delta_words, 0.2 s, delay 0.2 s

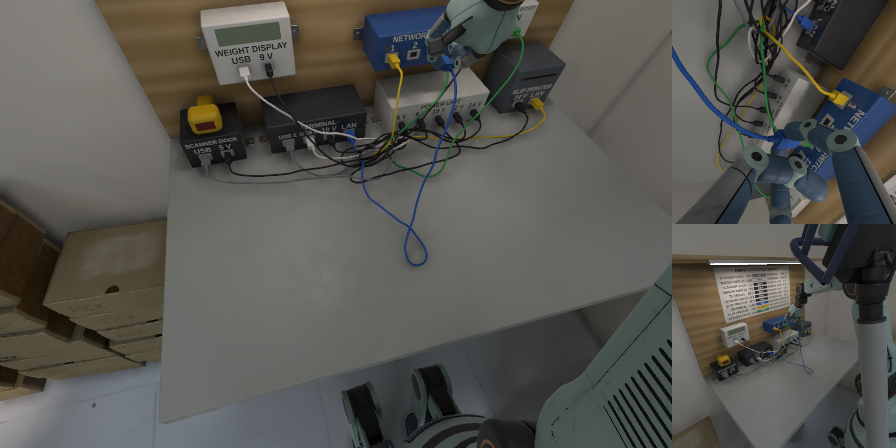R 187 300 528, -10 88 47, -16 -48 86, 21, tips 0 28 103, 13 2 144, -14 2 145. Base. Head -15 56. Camera 1371, 0 83 56, 100 0 0

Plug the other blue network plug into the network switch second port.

R right 1 down 5 away 59 tipaway 2 cw 1 close 15t500500500i481497490m520496490
